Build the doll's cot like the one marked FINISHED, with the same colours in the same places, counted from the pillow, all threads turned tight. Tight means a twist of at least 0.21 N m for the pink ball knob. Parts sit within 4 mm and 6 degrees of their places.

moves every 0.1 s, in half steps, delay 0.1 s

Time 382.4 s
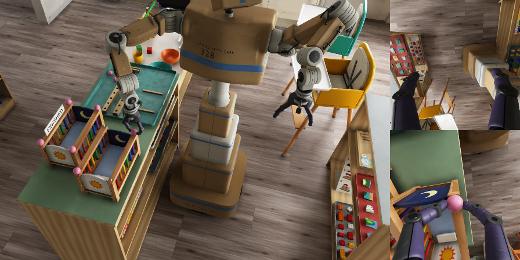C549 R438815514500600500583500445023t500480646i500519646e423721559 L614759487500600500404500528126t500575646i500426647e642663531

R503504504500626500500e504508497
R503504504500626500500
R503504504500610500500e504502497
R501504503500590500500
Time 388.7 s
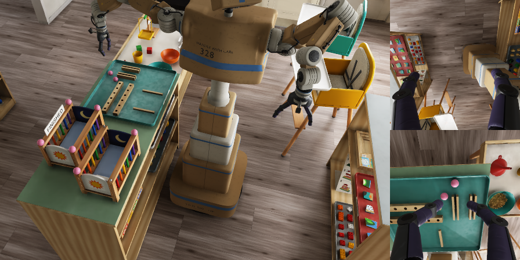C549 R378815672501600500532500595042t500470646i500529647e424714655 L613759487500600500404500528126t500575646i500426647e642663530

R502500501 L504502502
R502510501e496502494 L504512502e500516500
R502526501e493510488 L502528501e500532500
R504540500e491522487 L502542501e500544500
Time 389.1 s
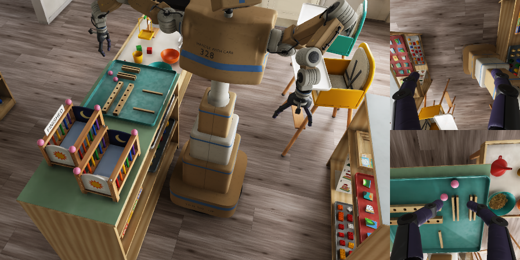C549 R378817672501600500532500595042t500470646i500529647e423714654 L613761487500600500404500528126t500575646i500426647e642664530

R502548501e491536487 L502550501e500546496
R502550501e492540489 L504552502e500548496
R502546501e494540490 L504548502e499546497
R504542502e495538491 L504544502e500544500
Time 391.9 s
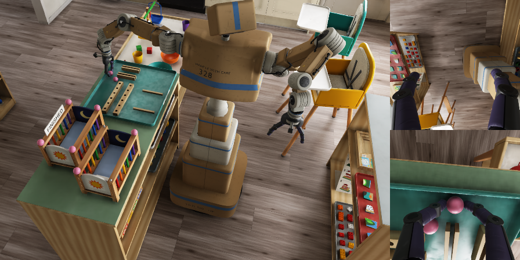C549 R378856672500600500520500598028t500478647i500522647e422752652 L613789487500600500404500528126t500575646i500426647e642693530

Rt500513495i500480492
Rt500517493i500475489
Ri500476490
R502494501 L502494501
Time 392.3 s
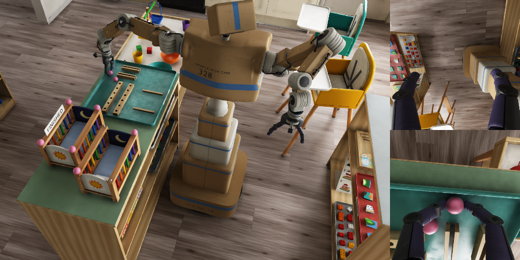C549 R378856672500600500520500598025t500479646i500520646e422752652 L613789487500600500404500528126t500575646i500426647e642693530

R502484501t500516494e500490500 L502486501e498486499
R502472501e500476500 L502474501e498474499
R502460501e500464500 L504462502e500462500
R504452502e499454502 L504454502e499458502
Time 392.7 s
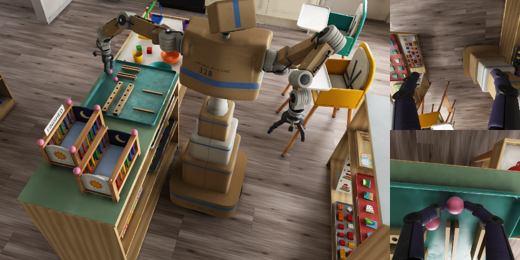C549 R378853672500600500520500598025t500479645i500521646e422750652 L613785487500600500404500528126t500575646i500426647e642690530

R504442502e501444503 L504442500e499452506
R503446499e501450503 L502448501e498454504
R502452501e500456500 L502454501e499456502
R502454501e500458500 L502458501e498458499
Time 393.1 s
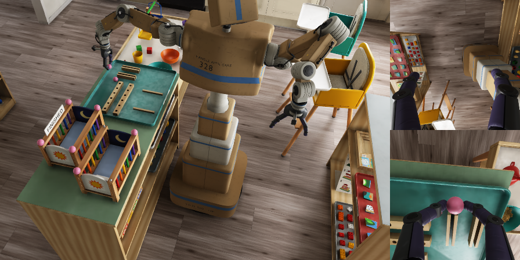C549 R378842672499600500520500598025t500479645i500521646e422740653 L613775487500600500404500528126t500575646i500426647e642681531

R502456501e500460500 L504458502e500460500
R503458499e500462500 L504460502e501460498
R503456499e500460500 L504458502e501458498
R504452502e500456500 L502456501e498456499
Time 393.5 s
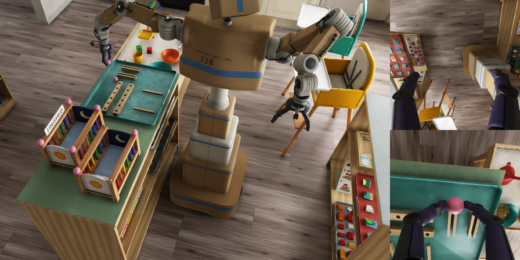C549 R378834672500600500520500598025t500479645i500521646e422731653 L613766487500600500404500528126t500575646i500426647e642673531

R504450502e500454500 L502452501e497454501
R504454502e500456500 L504454502e500456500
R502454501e498456499 L504454502e500456500
R502454501e498458499 L504456502e498456499
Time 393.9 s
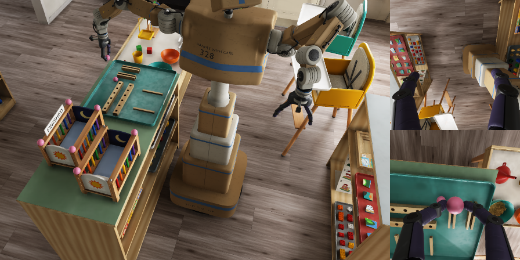C549 R378825672500600500520500598025t500479645i500521646e422722653 L613757487500600500404500528126t500575646i500426647e642664531

R502454501e500458500 L503458499e498456499
R503456499e500458500 L503458499e499458497
R502456501e500458500 L504458502e501458498
R502454501e500458500 L504456502e500456500
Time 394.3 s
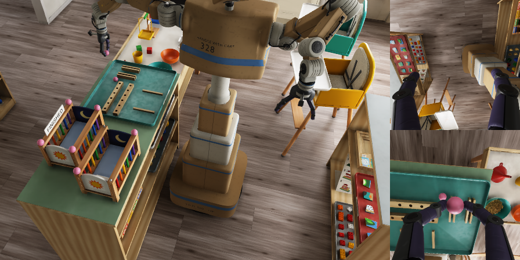C549 R378816672500600500520500598025t500479645i500521646e422713653 L613748487500600500404500528126t500575646i500426647e642655531

R504458502e498462499 L504460502e501458498
R504468502e499470497 L504468502e501464494
R502480501 L504482502e501478494
L502492501
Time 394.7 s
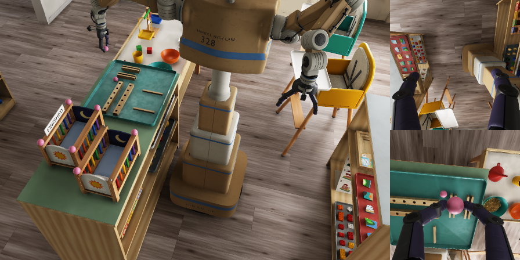C549 R378809672499600500520500598025t500479645i500521646e422705653 L613741487500600500404500528126t500575646i500426647e642647530

R503496499
hold
hold
hold
B503500500
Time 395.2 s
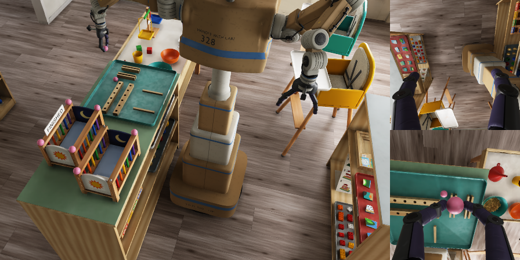C549 R378809672500600500520500598025t500479645i500521646e421704653 L613741487500600500404500528126t500575646i500426647e642645530

B511501501
B522502502
B532502502
B536502502
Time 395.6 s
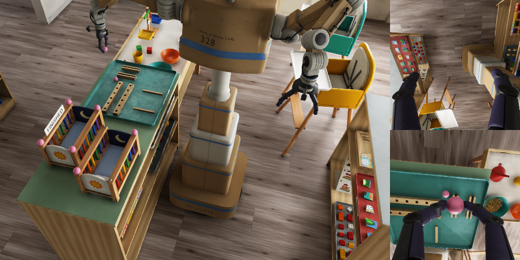C549 R377809669499600499520501598025t500479645i500521646e421704648 L613741485500600500404500528126t500575646i500426647e641645526

B533502502
B525502502
B514501501
hold
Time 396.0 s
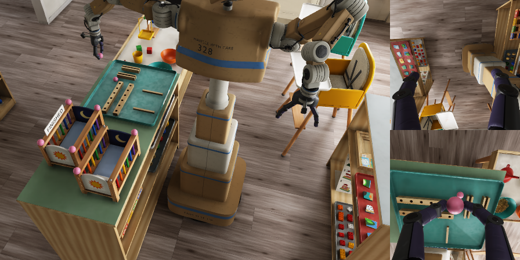C549 R373809652500600501519500598025t500479645i500521646e417704634 L610741469501600501404500528126t500575646i500426647e639645514

hold
hold
hold
hold
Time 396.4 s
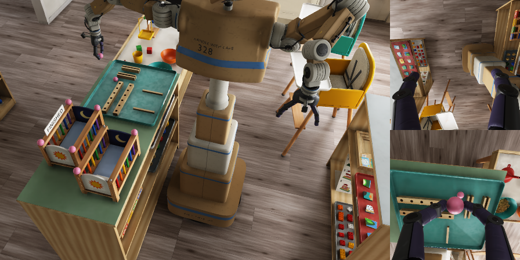C549 R373809654499600500519500598025t500479645i500521646e417705634 L610741471500600500404500528126t500575646i500426647e639645513

hold
hold
hold
R508496479500496500500
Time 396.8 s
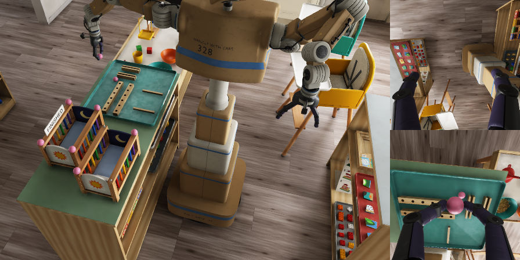C549 R373809652500600500519500598025t500479645i500521646e417704633 L610741469500600500404500528126t500575646i500426647e639645513

R512494451500492500500
R519492418500488500500
R522490398500486500500
R525490388500484500500
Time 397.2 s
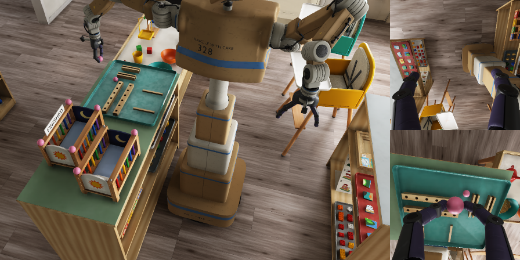C549 R375808643500600500514500599025t500479645i500521646e417700634 L610741470500600500404500528126t500575646i500426647e639645513

R525490386498482499500e497486496
R525490386498482499500
R525490386498482499500
R527492387500482500500
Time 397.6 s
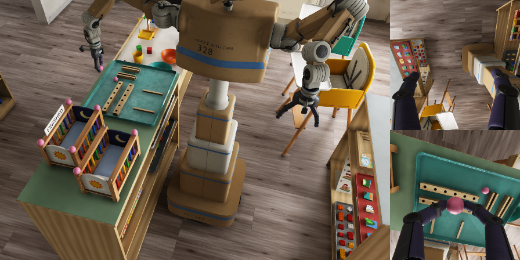C549 R380807620499600500502500600025t500479645i500521646e416696632 L610741470500600500404500528126t500575646i500426647e639645513

R527490387500484500500
R525490386498484499500e474514461
R525490386498482499500e473522458
R525490386500482500500
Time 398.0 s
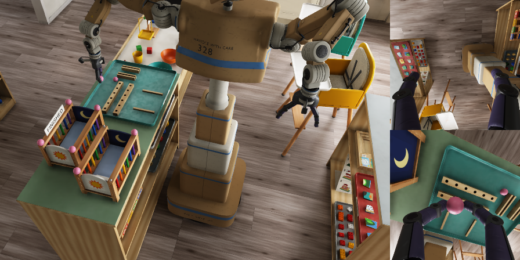C549 R385806596499600500490500600025t500479645i500521646e411697625 L610741470500600500404500528126t500575646i500426647e639645513

R525490386500482500500
R526492389500484500500
R526490389498484499500
R525490386498482499500
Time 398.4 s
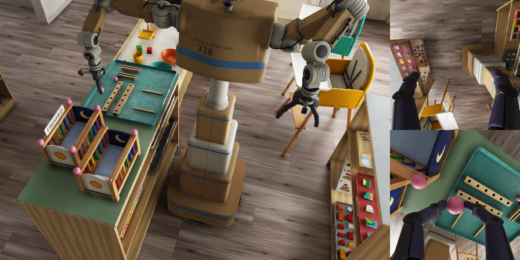C549 R389804573499600500478500597025t500479645i500521646e405702613 L610741470500600500404500528126t500575646i500426647e639645513

R525490388500482500500
R525490386500482500500
R525490386500484500500
R526490389500484500500
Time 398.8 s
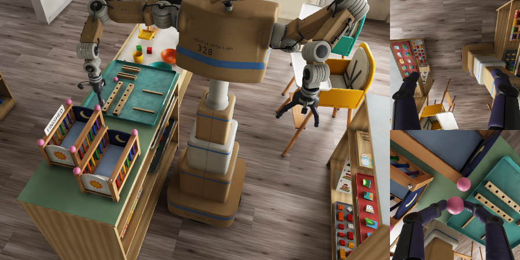C549 R394803549500600500466500594025t500479645i500521646e402706595 L610741470500600500404500528126t500575646i500426647e639645513

R524490398499484502500
R520492421499488502500
R514494447499492502500e509500444
R508494475
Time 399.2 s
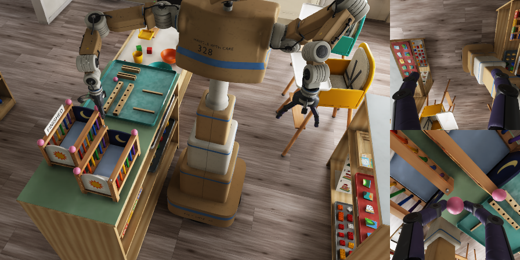C549 R399802528500600500456500590025t500479645i500521646e403710576 L610741469500600500404500528126t500575646i500426647e639645513

hold
hold
hold
hold
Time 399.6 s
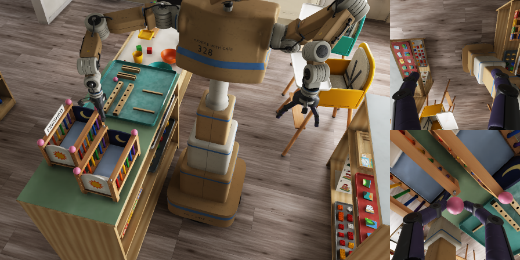C549 R400801524499600500454500589025t500479645i500521646e403709573 L610741470500600500404500528126t500575646i500426647e639645514

hold
R502520501
R501544498
R500550500
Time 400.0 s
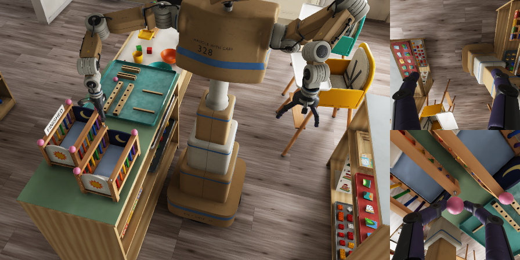C549 R399803524499600500454500589025t500479645i500521646e403710572 L610741470500600500404500528126t500575646i500426647e639645514

R502542501
R503524504
R501506503
hold
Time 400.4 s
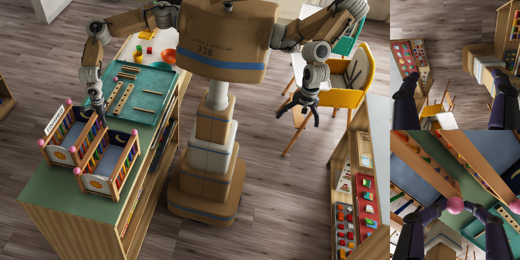C549 R399812524499600500454500589025t500479645i500521646e404714570 L610741470500600500404500528126t500575646i500426647e639645514

hold
R504498502
R505502503
R505504503
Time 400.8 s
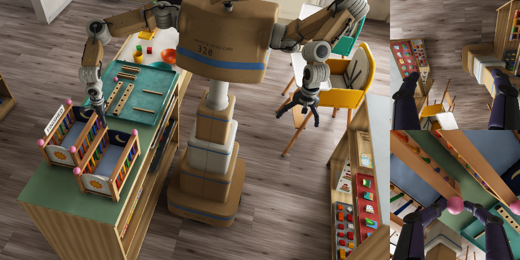C549 R399813524499600500454500589025t500479645i500521646e404714570 L610741470500600500404500528126t500575646i500426647e639645514

R504504502
hold
hold
hold
R502500501
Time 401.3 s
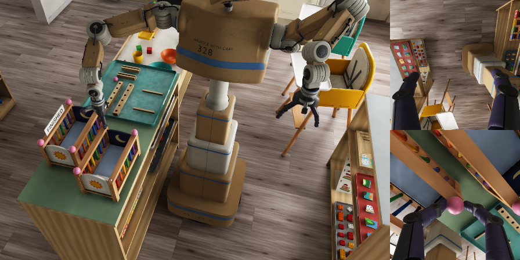C549 R400814524499600500455500589025t500479645i500521646e405715569 L610741470500600500404500528126t500575646i500426647e639645514

R502504501t500512496i500482494
Rt500504499i500494498
Rt500499500i500501500
Rt500497500i500503500
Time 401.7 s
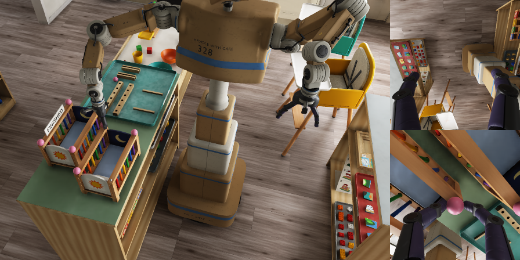C549 R400815524499600500455500589025t500479646i500521646e405715569 L610741470500600500404500528126t500575646i500426647e639645514

Rt500496500i500503500
hold
hold
R503498504
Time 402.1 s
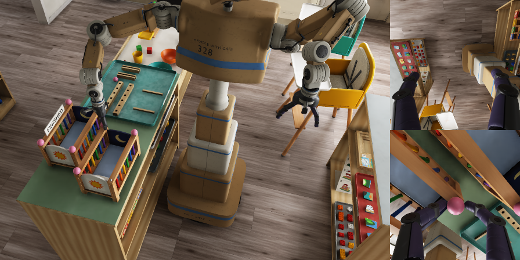C549 R400815524499600500454500589033t500475646i500525646e405715569 L610741470500600500404500528126t500575646i500426647e639645514

hold
Rt500499500
Ri500501500
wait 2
R503492504501500498500
R503488504t500505500i500496500
hold
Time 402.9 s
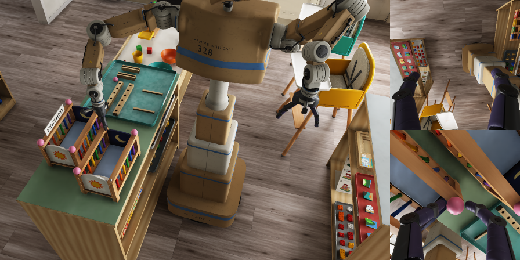C549 R400815524500600500454500589035t500474646i500526646e405715569 L610741470500600500404500528126t500575646i500426647e639645514

Ri500496500
Rt500501500i500499500
Rt500508497i500488496
Rt500516494i500476491
Rt500521491i500470486
Ri500472487
R502496501500504500500t500520492i500472488
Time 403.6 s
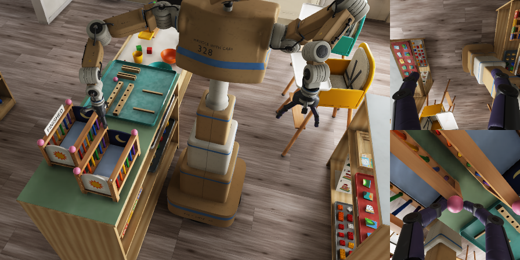C549 R400814524500600500455500589024t500480645i500520646e405715569 L610741470500600500404500528126t500575646i500426647e639645514

R502496501500526500500t500519493i500474489
R502496501500554500500t500518493
R501496503500584500500
R501496503500608500500t500517494i500475490
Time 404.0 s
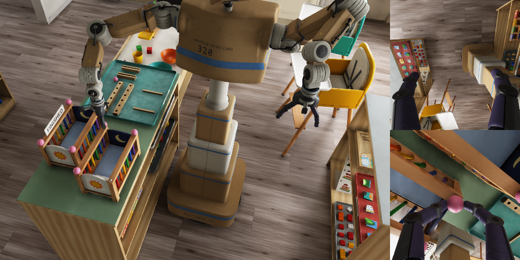C549 R400814524500600500479500598024t500480645i500521646e405715569 L610741470500600500404500528126t500575646i500426647e639645514

R501496503500618500500t500516494i500476491
R504496502500622500500i500477491
R504498502500622500500t500515494
R504498502502622501500t500514495i500478492
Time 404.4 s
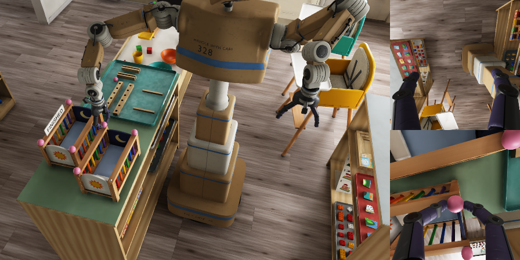C549 R400814524500600500558500582025t500480645i500521646e405717571 L610741470500600500404500528126t500575646i500426647e639645514

R504498502502622501500i500479492
R504496502500622500500e502506496
R504498502500620500500t500514495i500480493
R504498502500622500500t500513495
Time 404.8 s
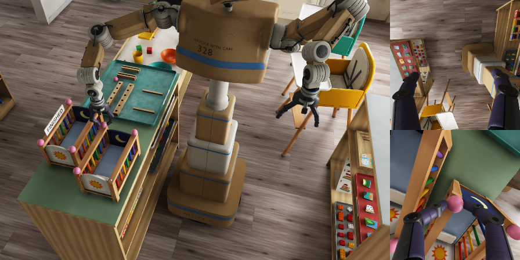C549 R400814524500600500600500509025t500480646i500521646e405719571 L610741470500600500404500528126t500575646i500426647e639645514

R504496502500622500500i500481493
R502498501500624500500
R503498499500620500500
R502498501500622500500
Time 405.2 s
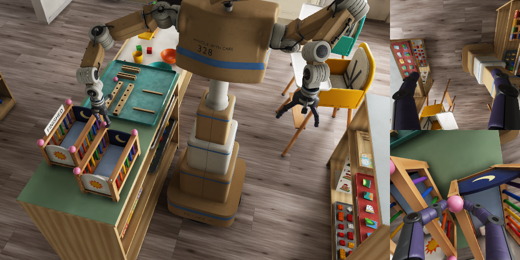C549 R400814524501600500572500430025t500479646i500521646e406721572 L610741470500600500404500528126t500575646i500426647e639645514

R502498501500622500500
R502498501500622500500
R502498501500622500500
R502498501500622500500e503502495
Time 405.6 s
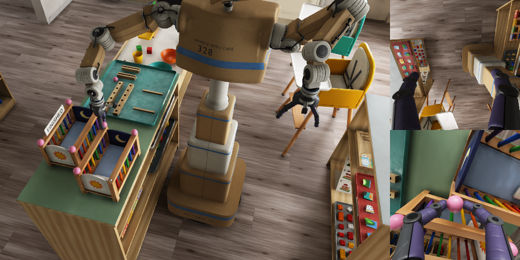C549 R400814524501600500494500400025t500479646i500520646e406724572 L610741470500600500404500528126t500575646i500426647e639645513

R502498501500622500500
R502498501502616501500e502498492
R502498501500602500500
R502498501499578502500t500511496i500486495
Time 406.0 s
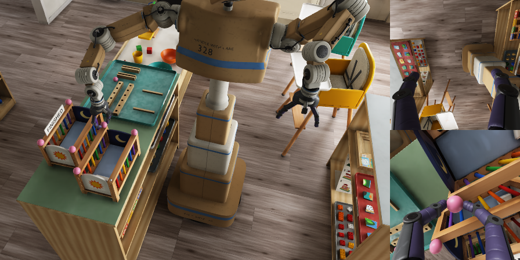C549 R400814524501600501422501438025t500479646i500520646e406724572 L610741470500600500404500528126t500575646i500426647e639645513

R502498501499550502500t500504499i500495499
R502498501500526500500t500499500i500501500
R502498501500510500500t500497500i500503500
Rt500497500i500504500
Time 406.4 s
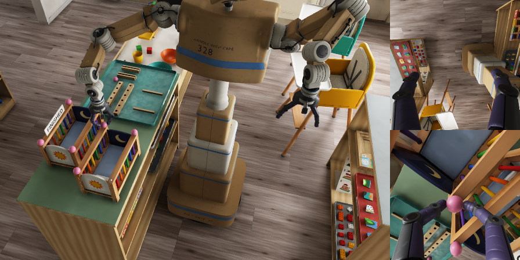C549 R400814524500600500406500465028t500477646i500522646e407725572 L610741470500600500404500528126t500575646i500426647e639645513

Ri500503500
hold
Rt500499500
Rt500499500i500501500
R503496504t500499500
Rt500499500
R503496504
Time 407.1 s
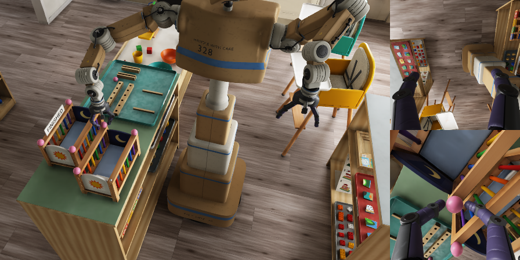C549 R400814524500600500406500466035t500474646i500525646e407725572 L610741470500600500404500528126t500575646i500426647e639645513

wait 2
R501496503
R501496503500474500500
R502496501500428500500
R504496502500392500500
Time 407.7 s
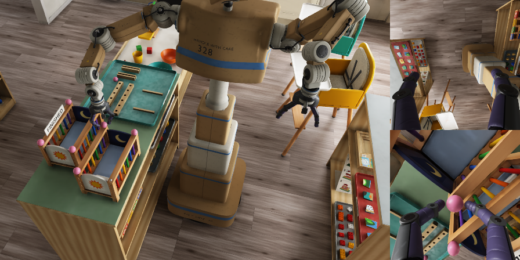C549 R400814524500600500411500454035t500474646i500525646e406724573 L610741470500600500404500528126t500575646i500426647e639645513

R504496502500376500500
R504496502500374500500
R502496501498372499500
R501498503500372500500
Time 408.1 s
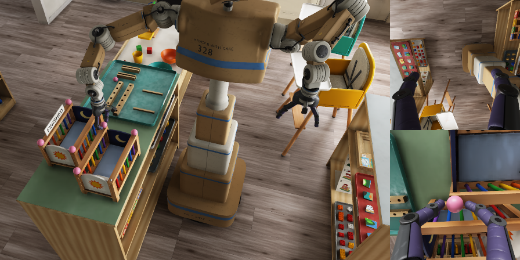C549 R400814524500600500477500403035t500474646i500525646e406723572 L610741470500600500404500528126t500575646i500426647e639645513

R501498503500372500500
R504496502500372500500
R504496502500374500500e498484490
R504496502500372500500
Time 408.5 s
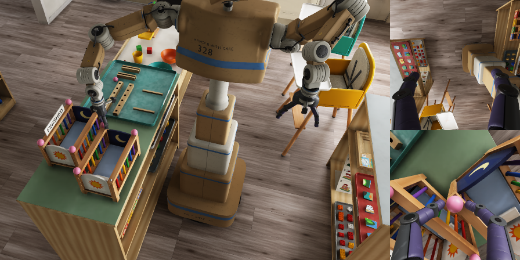C549 R400814524500600500563500422035t500474646i500525646e406721572 L610741470500600500404500528126t500575646i500426647e639645513

R502496501500374500500
R501496503500374500500
R503498504500374500500
R503498504500374500500
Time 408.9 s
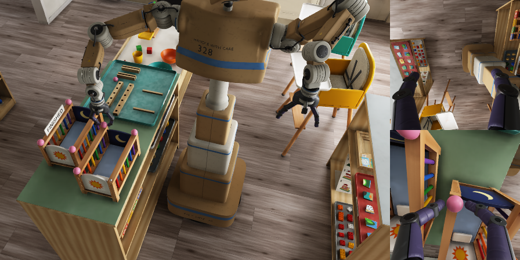C549 R400814524500600500600500500035t500474646i500525646e405718571 L610741470500600500404500528126t500575646i500426647e639645513

R502496501498372499500
R502496501498374499500
R504496502500372500500
R502496501500374500500
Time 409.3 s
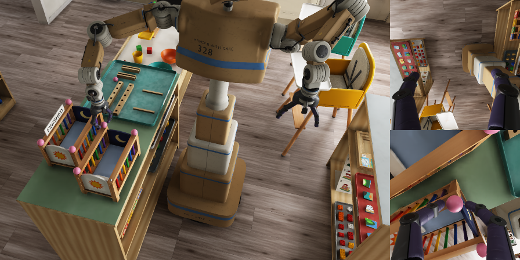C549 R400814524501600500562499578035t500474646i500525646e405717570 L610741470500600500404500528126t500575646i500426647e639645513

R502496501500374500500e501486489
R501498503500374500500t500505500i500496500
R503498504498374499500
R501496503498400499500t500505500
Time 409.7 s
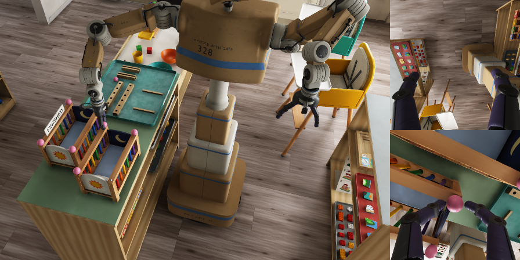C549 R400814524500600501479499598032t500476646i500524646e405714569 L610741470500600500404500528126t500575646i500426647e639645514

R501496503499448502500t500501500i500500501
R503496504499512502500t500508497i500488496
R503498504500572500500t500517493i500476490
R501498503500610500500t500521491i500470486
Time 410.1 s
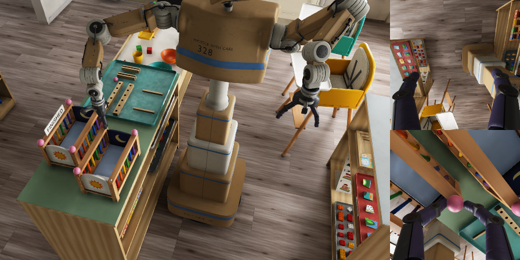C549 R400814524500600500458500591026t500478646i500521646e405714569 L610741470500600500404500528126t500575646i500426647e639645514

R502498501500624500500t500519492i500475489
R501498503500626500500i500474489
R501498503500628500500t500519493e502506496
R503498504500628500500i500475490
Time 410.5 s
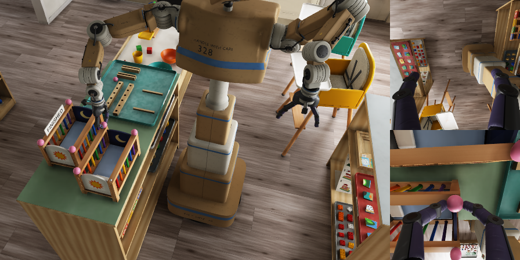C549 R400814524500600500542500591024t500479645i500520645e405716570 L610741470500600500404500528126t500575646i500426647e639645514

R503498504500628500500
R503498504500626500500t500518493
R503498504500628500500i500476490
R503498504501626498500t500517494i500477491
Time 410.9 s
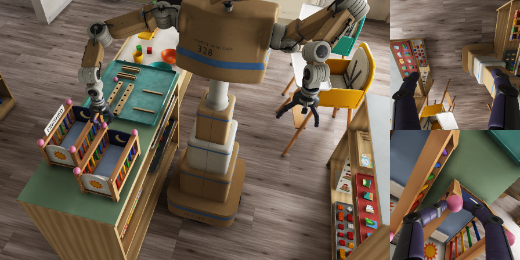C549 R400814524500600500597500523024t500479645i500519645e405717571 L610741470500600500404500528126t500575646i500426647e639645514

R503498504501626498500i500478491
R503498504502626501500
R503498504502628501500t500516494
R505498503500628500500t500515494i500479492
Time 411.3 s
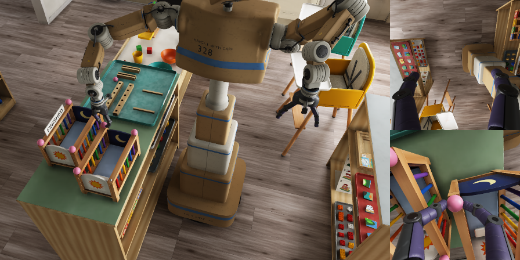C549 R400814524500600500579500439024t500480645i500520646e405720572 L610741470500600500404500528126t500575646i500426647e639645514

R505498503500628500500e504506497
R504498502500628500500t500515495i500480493
R504498502500628500500
R505498503500628500500t500514495
